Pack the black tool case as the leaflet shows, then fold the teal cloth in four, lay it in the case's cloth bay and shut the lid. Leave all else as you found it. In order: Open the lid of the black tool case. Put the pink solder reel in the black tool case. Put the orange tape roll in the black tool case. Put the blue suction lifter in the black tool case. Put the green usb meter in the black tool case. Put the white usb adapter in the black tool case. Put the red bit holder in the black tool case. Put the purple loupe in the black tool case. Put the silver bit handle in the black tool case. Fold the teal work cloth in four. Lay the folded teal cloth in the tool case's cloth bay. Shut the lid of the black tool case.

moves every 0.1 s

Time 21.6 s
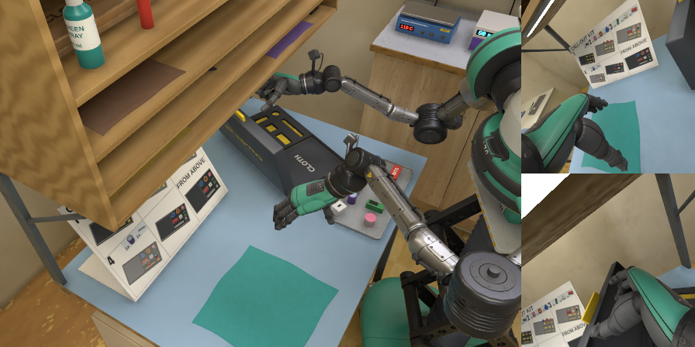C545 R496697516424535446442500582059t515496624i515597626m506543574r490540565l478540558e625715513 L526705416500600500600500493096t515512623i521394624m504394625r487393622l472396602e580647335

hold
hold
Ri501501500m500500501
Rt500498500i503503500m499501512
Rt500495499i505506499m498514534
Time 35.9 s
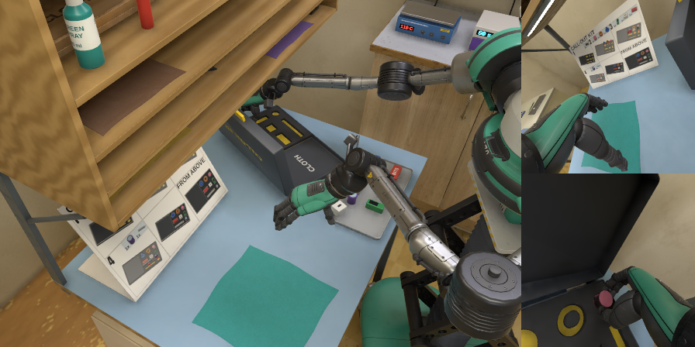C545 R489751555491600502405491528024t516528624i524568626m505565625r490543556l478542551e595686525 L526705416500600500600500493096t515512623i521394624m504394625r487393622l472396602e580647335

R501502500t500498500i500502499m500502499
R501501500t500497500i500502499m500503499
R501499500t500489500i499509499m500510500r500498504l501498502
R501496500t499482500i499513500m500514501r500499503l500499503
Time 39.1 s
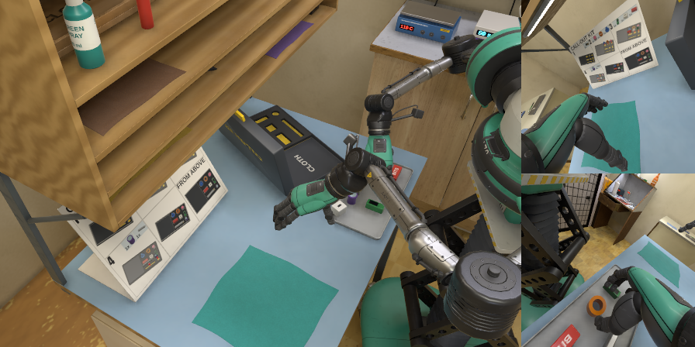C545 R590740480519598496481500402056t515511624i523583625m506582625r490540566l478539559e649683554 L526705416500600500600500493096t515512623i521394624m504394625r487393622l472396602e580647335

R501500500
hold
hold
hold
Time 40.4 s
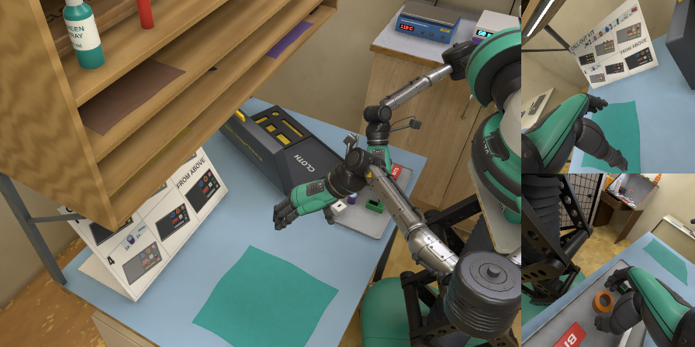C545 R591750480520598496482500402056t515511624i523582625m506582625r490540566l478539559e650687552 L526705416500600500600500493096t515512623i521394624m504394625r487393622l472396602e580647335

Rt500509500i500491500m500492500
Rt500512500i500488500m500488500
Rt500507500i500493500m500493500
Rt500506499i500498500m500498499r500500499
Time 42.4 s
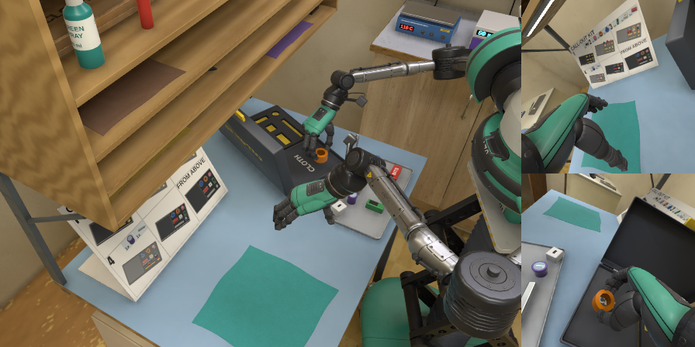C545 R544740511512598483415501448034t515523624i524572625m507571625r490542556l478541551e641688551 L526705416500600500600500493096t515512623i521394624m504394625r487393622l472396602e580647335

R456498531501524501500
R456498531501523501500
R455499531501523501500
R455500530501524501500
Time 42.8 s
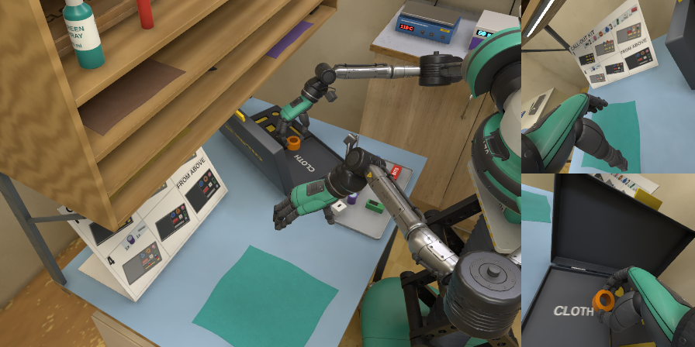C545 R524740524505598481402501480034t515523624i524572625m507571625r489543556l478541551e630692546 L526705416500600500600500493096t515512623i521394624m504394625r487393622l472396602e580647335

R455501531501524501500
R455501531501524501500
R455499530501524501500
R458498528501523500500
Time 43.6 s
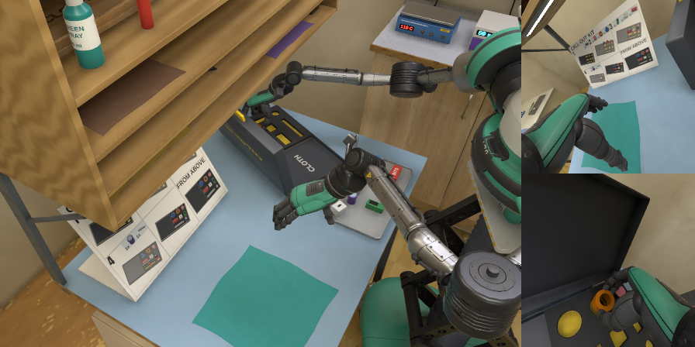C545 R498744542496598481404502528034t515523624i524572625m507571625r489543556l478541551e607691533 L526705416500600500600500493096t515512623i521394624m504394625r487393622l472396602e580647335

hold
hold
hold
R500501500
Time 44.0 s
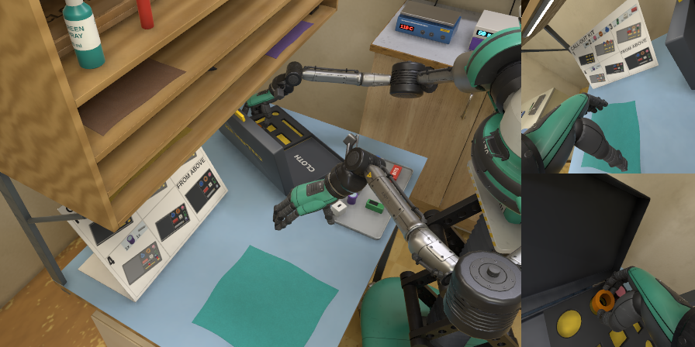C545 R498744542496598482404501528034t515523624i524572625m507571625r489543556l478541551e607691533 L526705416500600500600500493096t515512623i521394624m504394625r487393622l472396602e580647335

R500503500
R500505500
R500505501
R500505501t504524494i498487497m499489497
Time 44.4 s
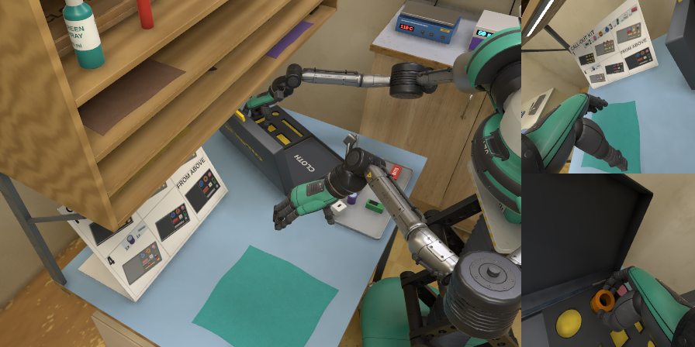C545 R498746542496598482404501528034t515523624i524572625m507571625r489543556l478541551e606692533 L526705416500600500600500493096t515512623i521394624m504394625r487393622l472396602e580647335

R499505501
R499505500
R500505500
R500505500
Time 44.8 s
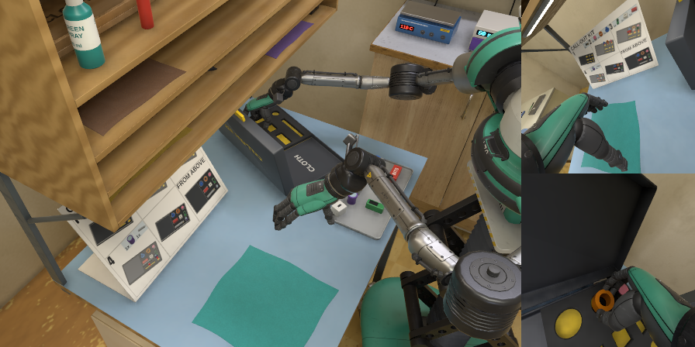C545 R497749543496598482404501528034t517522624i524572625m506570625r489543556l478541551e606692532 L526705416500600500600500493096t515512623i521394624m504394625r487393622l472396602e580647335

R500504500
R500503500
R500504500t501524493i498486497
R500505500
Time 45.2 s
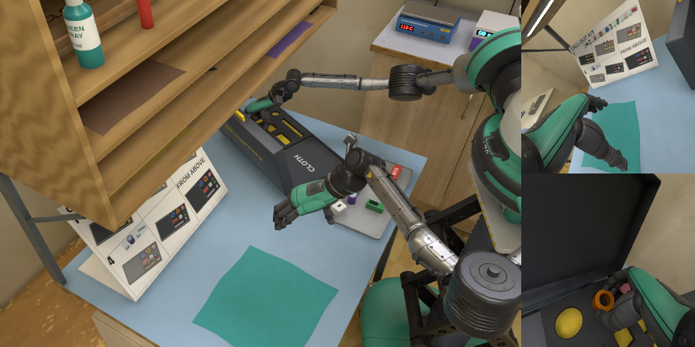C545 R497751542496598482404501528034t517522624i524572625m506570625r489543556l478541551e605692531 L526705416500600500600500493096t515512623i521394624m504394625r487393622l472396602e580647335

R500504500
R501505500
R501506500
hold
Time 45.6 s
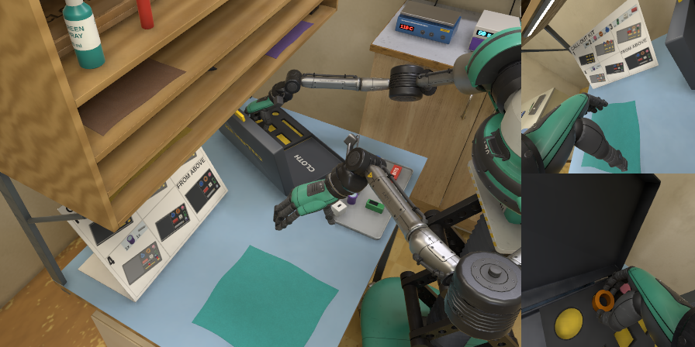C545 R497751542495598482404500528034t516522624i524571625m506570624r489543556l478541551e605692531 L526705416500600500600500493096t515512623i521394624m504394625r487393622l472396602e580647335

hold
R501505500t500513497i499493499m500495499
R501504500t500501500i500500501m500500501
Rt500499500i500501500m500501500
R501503500t500499500i500502500m500502500
Rt500499499i500502499m500503500
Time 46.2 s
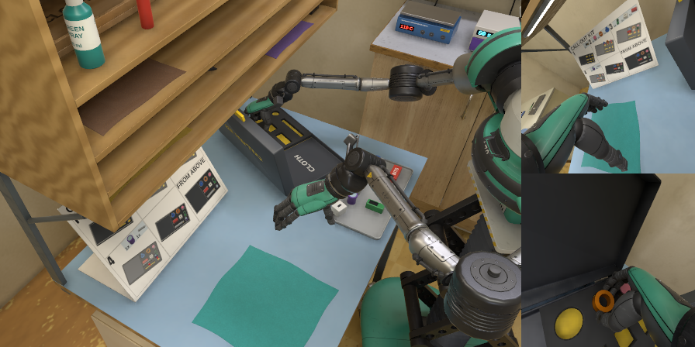C545 R497751542495598482404500528037t517519624i524573626m505570624r489543556l478541551e605692531 L526705416500600500600500493096t515512623i521394624m504394625r487393622l472396602e580647335

R501502501t500498500i500503500m500504501
R501499501t499493500i500506500m500510501r500498504l500499502
R500496501m501512502r500499503l501497503
R500492500t499497500m501511501r500498507l501498505
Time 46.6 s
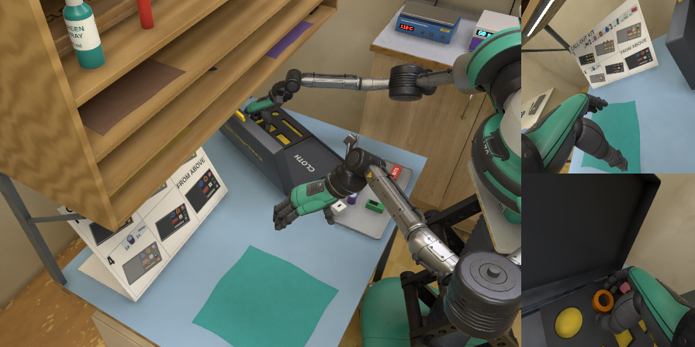C545 R497751543496598482404501528050t516514624i524579625m506579625r490542559l478540553e605692531 L526705416500600500600500493096t515512623i521394624m504394625r487393622l472396602e580647335

R502487499m501502500r500500504
R511485496500496500500m500498500r500500504
R521485493501491500500l500500502
R534492490502485499500r500500502
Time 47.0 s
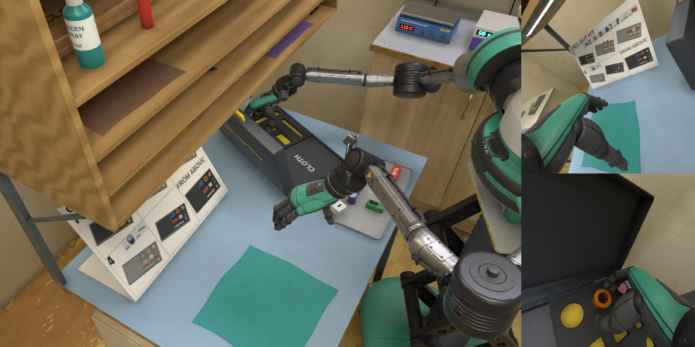C545 R502745541496598482403500522052t515513624i524579625m506581625r490541564l478539557e611693536 L526705416500600500600500493096t515512623i521394624m504394625r487393622l472396602e580647335

R544499486502481499500l501500502e540500525
R548501483501478500500r500499501
R549498482501477500500r500499501
R549496482502477500500
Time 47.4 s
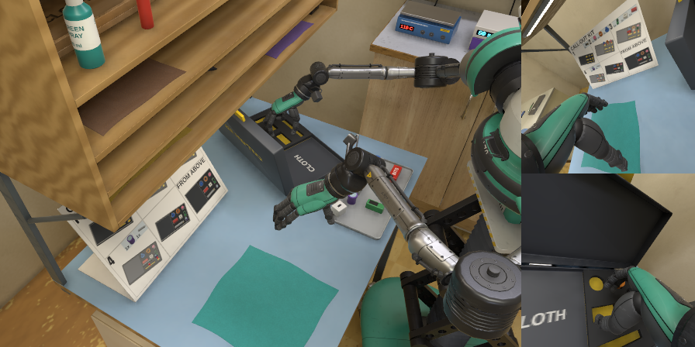C545 R522744535501599486400500492052t515513624i524580625m506580625r490541565l479539559e629691546 L526705416500600500600500493096t515512623i521394624m504394625r487393622l472396602e580647335

R548496482502477500500
R548497482501478500500r500500501
R549497483501478500500
R549497483501477500500
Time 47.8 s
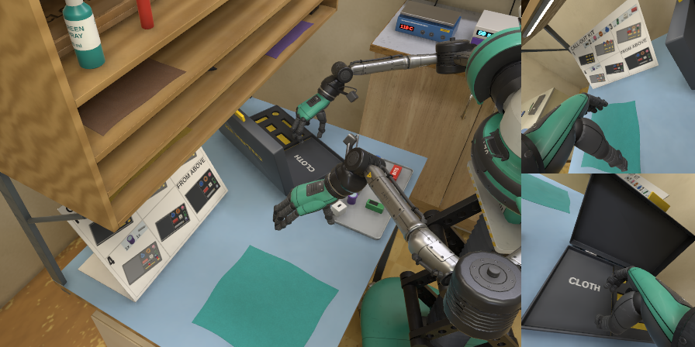C545 R543742528503599490408499460052t515513624i524580625m506580625r490540566l479539559e645682554 L526705416500600500600500493096t515512623i521394624m504394625r487393622l472396602e580647335

R549496483501477500500
R549497482501478500500e526474508
R548497481501477501500e531499497
R549498482501477501500e535513490
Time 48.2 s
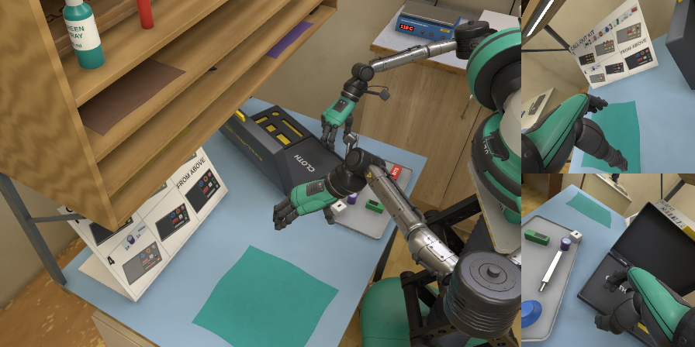C545 R564740521504600494427499432052t515513624i524580625m506580625r490540566l479539559e657674557 L526705416500600500600500493096t515512623i521394624m504394625r487393622l472396602e580647335

R550497484501478501500e535512488
R549495484501478501500e534508487
R546493484502480502500e533505486
R538495486503484502500
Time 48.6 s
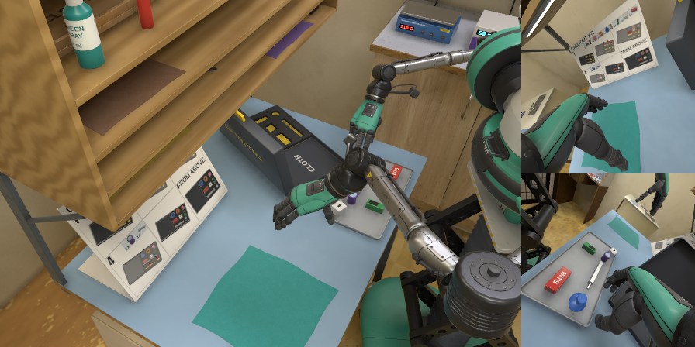C545 R584738514502600498451499413052t515513624i524580625m506580625r490540566l479539559e673678551 L526705416500600500600500493096t515512623i521394624m504394625r487393622l472396602e580647335

R529500490502488501500
R515501494501493500500
R505500498
hold
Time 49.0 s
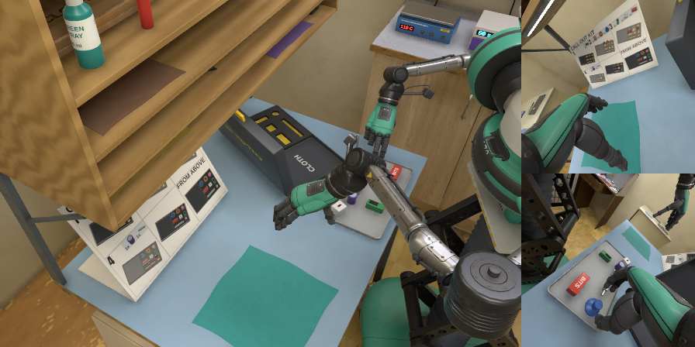C545 R592738511501600500462500408052t515513624i524580625m506580625r490540566l479539559e679679548 L526705416500600500600500493096t515512623i521394624m504394625r487393622l472396602e580647335

hold
hold
hold
R498507500t500505500i500495500m500495500
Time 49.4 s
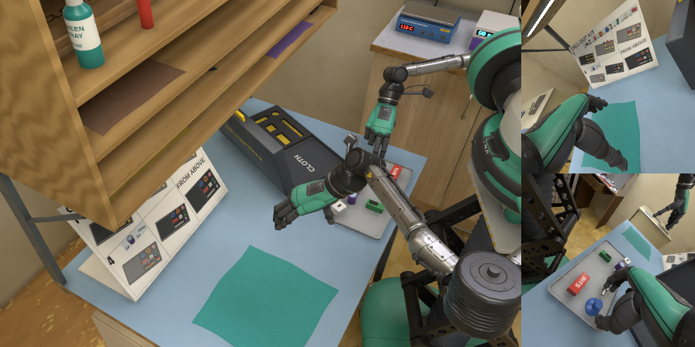C545 R592738511501600500462500408051t515513624i524579625m506580625r490540566l479539559e679679548 L526705416500600500600500493096t515512623i521394624m504394625r487393622l472396602e580647335

R496514501
R497515501t500505500i500495500m500495500
R498514501t500504500i500495500m500495500
R499513500t500504500
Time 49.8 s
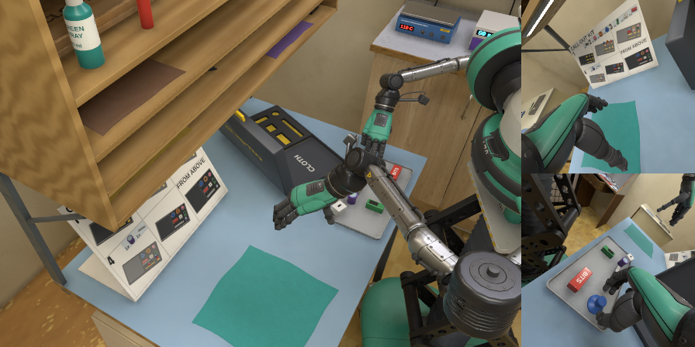C545 R591745512501600500462500408038t516520624i524572625m506573625r490540566l479539559e676679549 L526705416500600500600500493096t515512623i521394624m504394625r487393622l472396602e580647335

R500512500t499500500i500499500m500499500
R500507500t500507499i499496499m500497499r500500499l500500499
R500502500t500501500i499500500m500499500r500499500l500500501
Rt500505499i500497499m500497499r500500499l500501500
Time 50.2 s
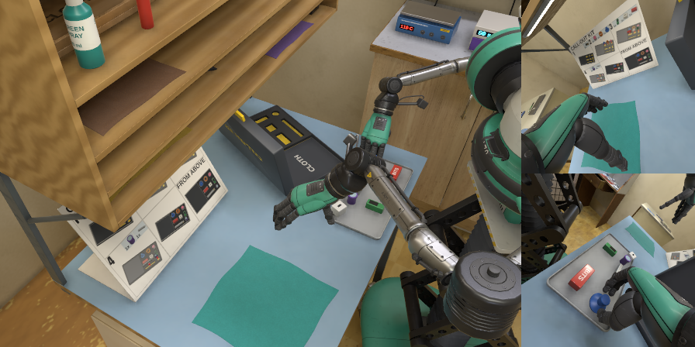C545 R591748512501600500462500408031t515524624i523570625m506570625r490540566l479539560e676680549 L526705416500600500600500493096t515512623i521394624m504394625r487393622l472396602e580647335

Rt500499500i501502500m500501500r500500501l500500501
Rt500501500i501499500m500498500
Rt500506501i500493501m500493501
Rt500510501i500490501m500489501
Rt500510500m500490500
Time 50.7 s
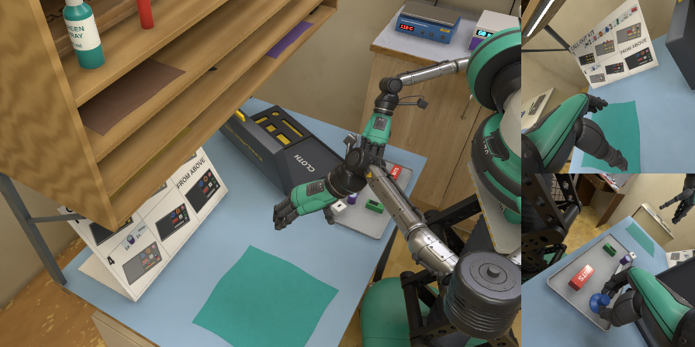C545 R591748512501600500462500408017t515530625i524563626m506562626r490540567l478539560e676680549 L526705416500600500600500493096t515512623i521394624m504394625r487393622l472396602e580647335

Rt500507499i499496499m500497499r500500499l500500499
Rt501515495i498492497m500495497r500500497l501500497
Rt503523491i498488495m499491495
Rt503523490i498487495m499490495r500500497l501501497
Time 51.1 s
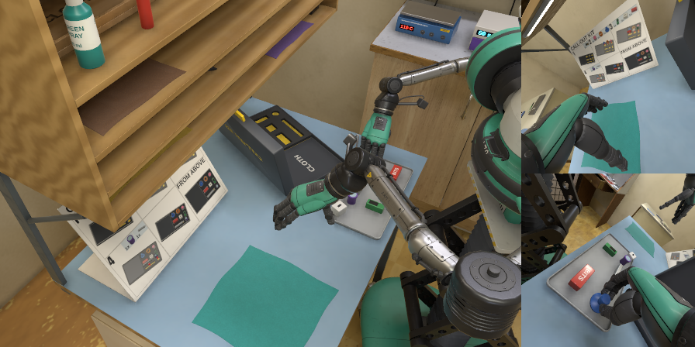C545 R591748512501600500462500408013t515534624i524563626m506560625r490540564l479539557e676680549 L526705416500600500600500493096t515512623i521394624m504394625r487393622l472396602e580647335

R499498500t503524491i498484495m499488495r500500497l501500497
R495487501500501500500r500500497l501500498
R488478503500502501500i497484494m500490496r500500497l500500498e494495505
R473481506500504501500r500500497l500500498e479493512
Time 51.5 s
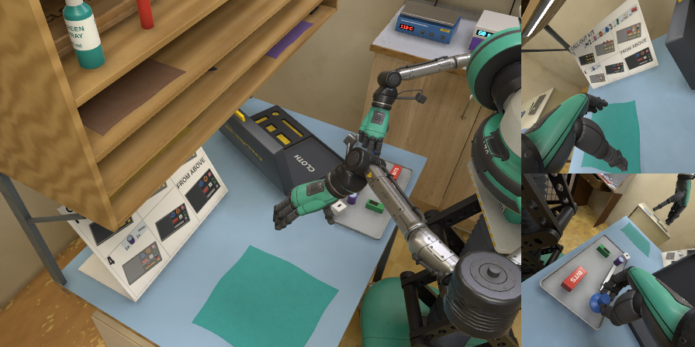C545 R587742512500600500460500409011t515534624i525562626m505558624r490540560l479539554e675679550 L526705416500600500600500493096t515512623i521394624m504394625r487393622l472396602e580647335

R458490508500506501500e464491517
R451499510500507501500r500501498l500501498
R451504511500507502500e454483515
R456503512501507501500e462495507
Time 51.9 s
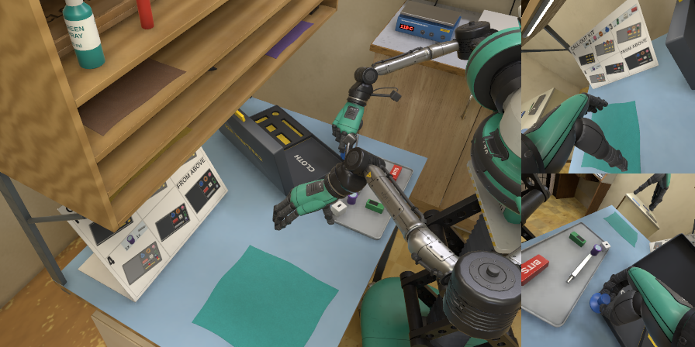C545 R566741517499600500451500413011t514533624i525562626m505558624r490541558l479540552e656673557 L526705416500600500600500493096t515512623i521394624m504394625r487393622l472396602e580647335

R461498512501507500500r500501499l500501499e473519495
R461497510500506500500e475535487
R456498510499506500500e468534484
R450498510499507500500t504524490i496484494m500492496r499501499l500501499
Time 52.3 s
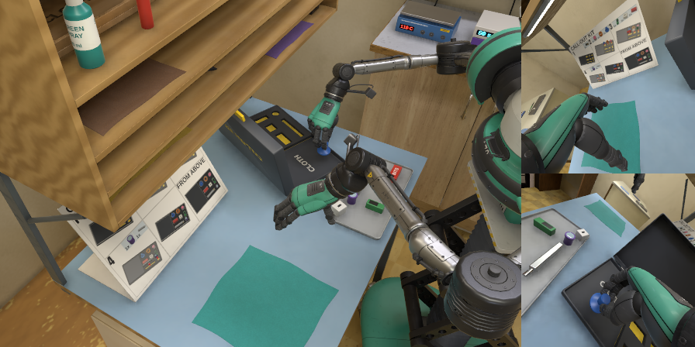C545 R548741521501600499443500418011t514533624i525562626m505558624r490541557l478541551e643685553 L526705416500600500600500493096t515512623i521394624m504394625r487393622l472396602e580647335

R448497510500508500500
R449498511501508500500
R449497511501508501500
R449495511501507501500
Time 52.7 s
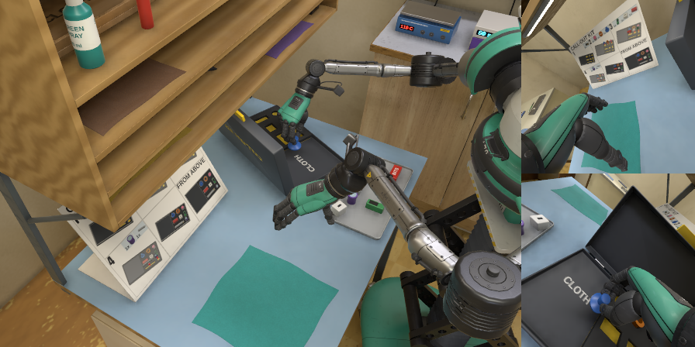C545 R525740525502600499434501425011t515534624i524562626m505558624r490542556l478542551e623691544 L526705416500600500600500493096t515512623i521394624m504394625r487393622l472396602e580647335

R450494512501507501500
R454495511501507501500
R467503507501505501500
R481510505501503501500
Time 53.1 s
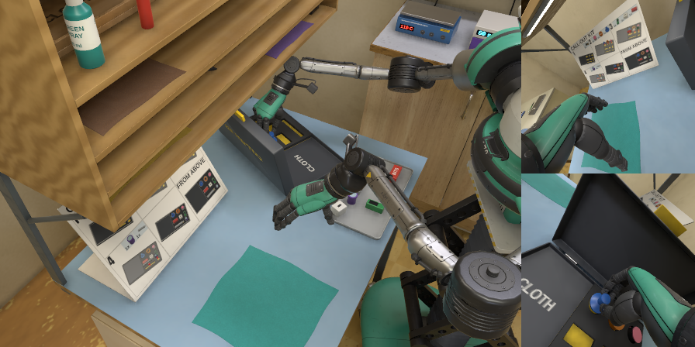C545 R508740529502600499428501430011t515534624i524562626m505558624r490542556l478542551e605688535 L526705416500600500600500493096t515512623i521394624m504394625r487393622l472396602e580647335

R492509503
hold
hold
hold
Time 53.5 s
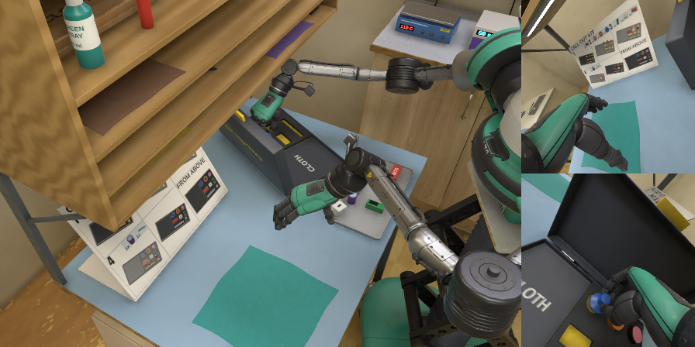C545 R507742529501600500428501431011t515534624i524562626m505558624r490542556l478542551e603687533 L526705416500600500600500493096t515512623i521394624m504394625r487393622l472396602e580647335

hold
hold
R500502500
R500504500t505524491i496483493m501492497r500501499
R500505499
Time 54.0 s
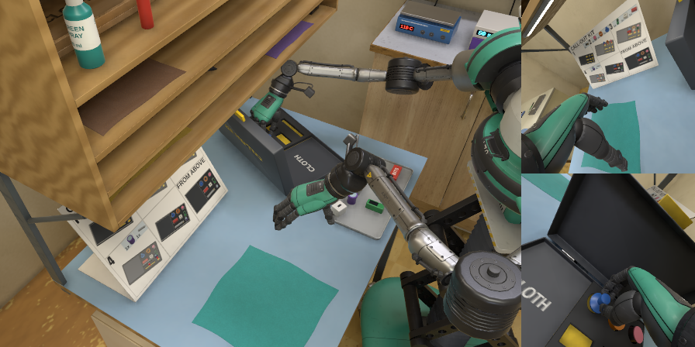C545 R507743529501600500428501431012t515533624i524562626m506558624r490543556l478542551e603688533 L526705416500600500600500493096t515512623i521394624m504394625r487393622l472396602e580647335

R499505499
R499505499
R500504499t502520493i498484495m500496499
R500505500t501517494i498486495m500498499
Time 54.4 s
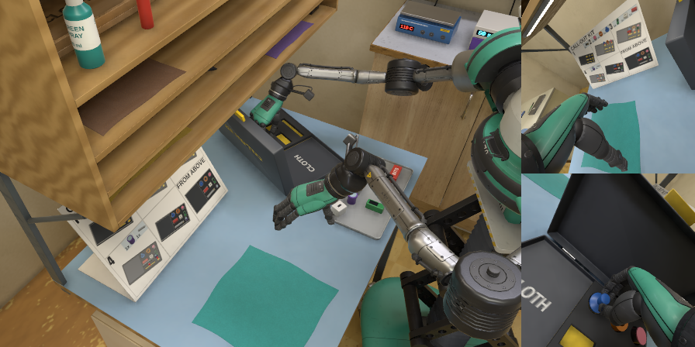C545 R507745529501600500428501431012t517533624i524563626m506558625r490543556l478542551e602688532 L526705416500600500600500493096t515512623i521394624m504394625r487393622l472396602e580647335

R500505500
R500504500
R500504500m500496499
R501504500
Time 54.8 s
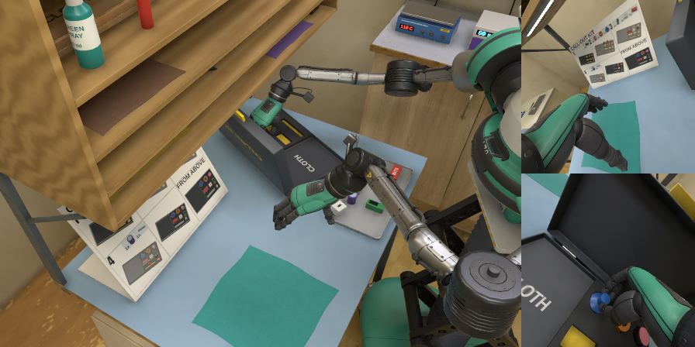C545 R507747529501600500428501431012t516533624i524563626m506559625r490543556l478542551e602688531 L526705416500600500600500493096t515512623i521394624m504394625r487393622l472396602e580647335

R501505500t502518494i497485495m500495498
R500505500
R500504500m500496498
Rt502520492i498484494m500496498
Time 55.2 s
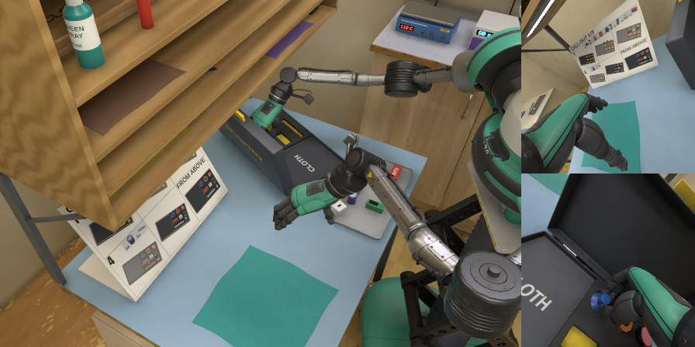C545 R507748529501600500428501431012t516533624i524562626m506558624r490543556l478542551e602689531 L526705416500600500600500493096t515512623i521394624m504394625r487393622l472396602e580647335

Rt502523491i498483494m500494498
Rt502524490i497482493
R501503500500500500500
hold
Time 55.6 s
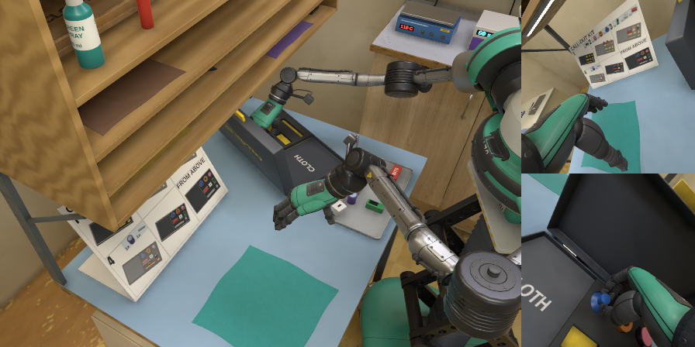C545 R507748529501600500428500431012t515533624i525562626m506558625r490543556l478542551e602689531 L526705416500600500600500493096t515512623i521394624m504394625r487393622l472396602e580647335

Rt503524491
Rt502516495i497488496m500496498
R501502500t500504499i499497499m500499499
Rt500499500i500501500m500501500
R501501501t500499500i500501500m500502500
Rt500499500i500502500
R500499500t500498500i500502500m500503501
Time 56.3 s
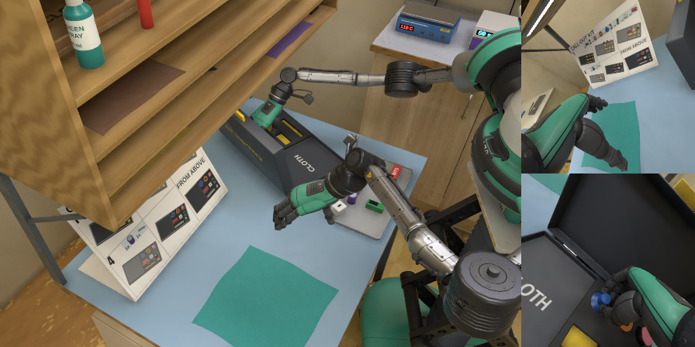C545 R507749529501600500428501431016t515531624i525565626m506560624r490543556l478542551e602689531 L526705416500600500600500493096t515512623i521394624m504394625r487393622l472396602e580647335

R500498500t500493500i500506500m500509501r500499502l500499501
R500496500t500488500i499511499m500516500r500498506l501497503
R501494500t500484500i499514500m500517500r500499504l500499504
R501490500t500483500i499516500m500516500l500500505
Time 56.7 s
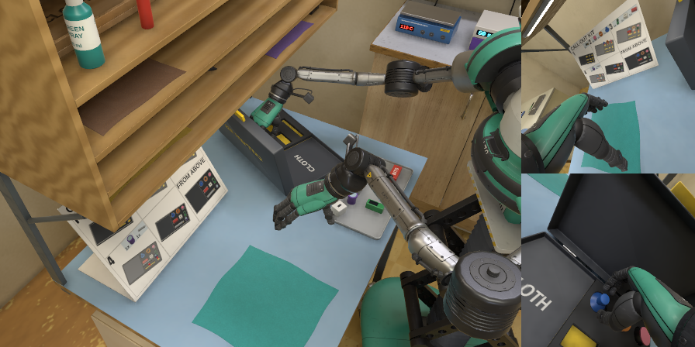C545 R507747529501600500428501431042t515519624i524576625m506576625r490541560l478540553e602689531 L526705416500600500600500493096t515512623i521394624m504394625r487393622l472396602e580647335

R503486499500501500500m500510500r500498503l501499504
R510483495501504500500r500498504l501500503
R521485489502509501500i500501500
R533494480503514501500r500500502l500500502
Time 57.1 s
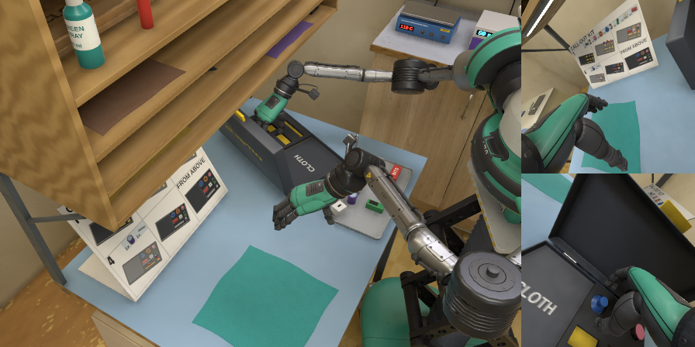C545 R511741527500600502423502436063t515508624i523586626m506586625r490539564l478540558e611691537 L526705416500600500600500493096t515512623i521394624m504394625r487393622l472396602e580647335

R539501471503517500500
R537501463503518499500r500501501
R533500459503519498500r500501501
R531500458503520497500
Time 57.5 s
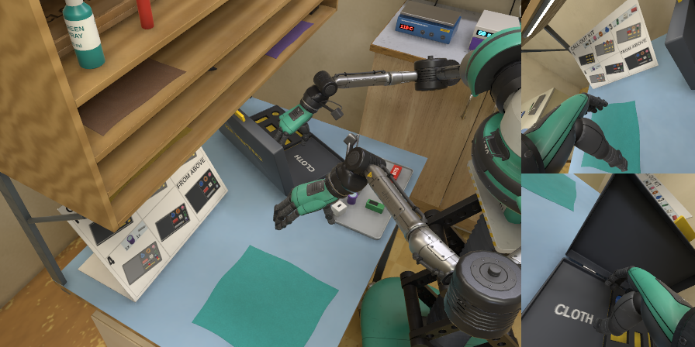C545 R527741513502600508409505460064t515507624i523586626m506586625r490540565l478540559e628694544 L526705416500600500600500493096t515512623i521394624m504394625r487393622l472396602e580647335

R531500459502520496500r500500501
R533500461502520496500
R534501462502519495500
R533502462500519494500
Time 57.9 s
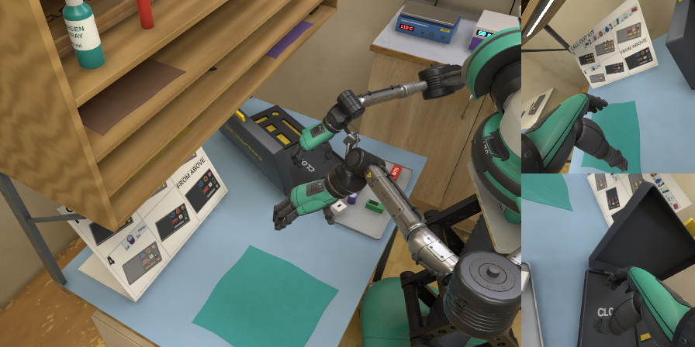C545 R542741496510599510401511489064t515507624i523586626m506586625r490540566l478540559e632699541 L526705416500600500600500493096t515512623i521394624m504394625r487393622l472396602e580647335

R531503462499519493500
R529505461496518491500
R529505462496517491500
R535502466503517495500e496516478
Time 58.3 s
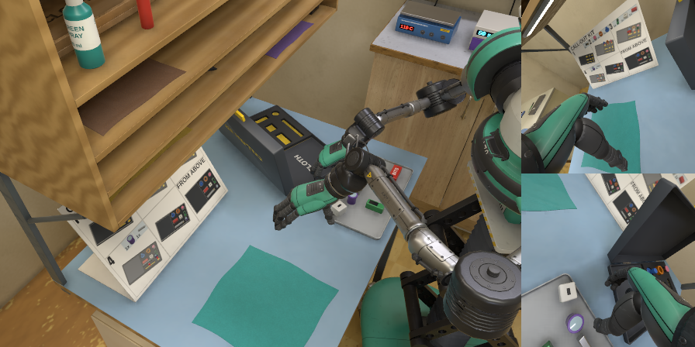C545 R556742479522598501404521516064t515507624i523586626m506586625r490540566l478540559e631708531 L526705416500600500600500493096t515512623i521394624m504394625r487393622l472396602e580647335

R538499472509515500500
R531497481511511503500
R523498488510508502500
R518498491509507502500e509516474
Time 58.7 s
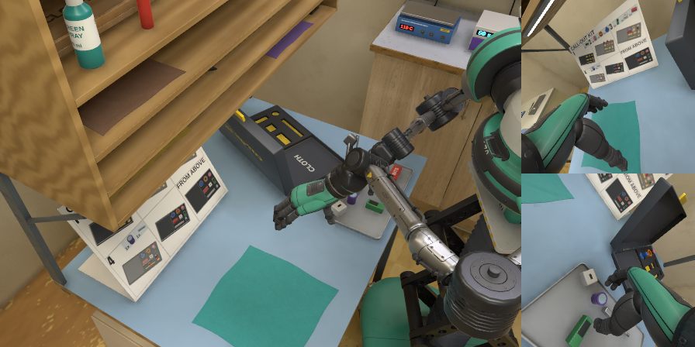C545 R569741471520597511408515536064t515507624i523586626m506586625r490540566l478540559e631713524 L526705416500600500600500493096t515512623i521394624m504394625r487393622l472396602e580647335

R516498489508506503500e534530447
R519499490510507502500e553531428
R525502492513509501500e546518438
R524503492513509501500e533506456
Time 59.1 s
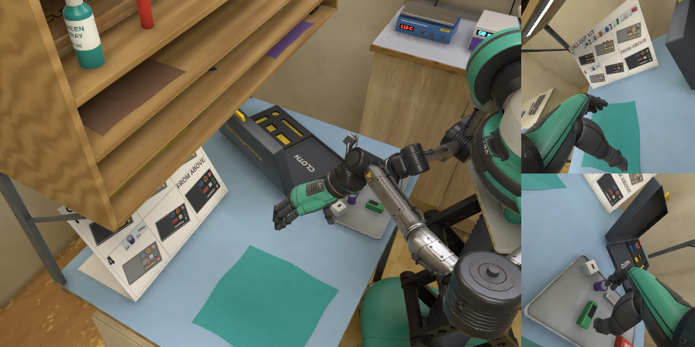C545 R578740467518596523412505548064t515507624i523586626m506586625r490540566l478540559e648723499 L526705416500600500600500493096t515512623i521394624m504394625r487393622l472396602e580647335

R513503495508505501500e520502473
Re510500487
R500501501501500500500
R500500500
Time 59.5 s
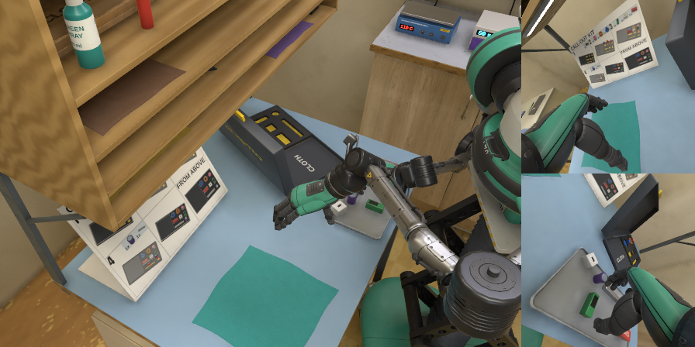C545 R581741466519594529415501552064t515507624i523586626m506586625r490540566l478540559e654723492 L526705416500600500600500493096t515512623i521394624m504394625r487393622l472396602e580647335

hold
hold
R503509500500498500500
R505519501500497500500
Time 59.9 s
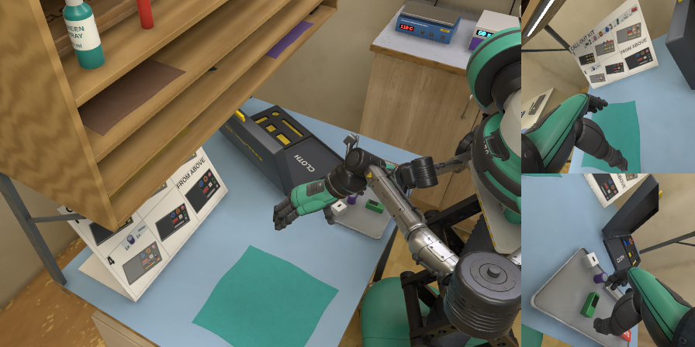C545 R582743466518594529414501551064t515507624i523586626m506586625r490540566l478540559e655723493 L526705416500600500600500493096t515512623i521394624m504394625r487393622l472396602e580647335

R504522501
R502518500500499500500
R501511500
hold
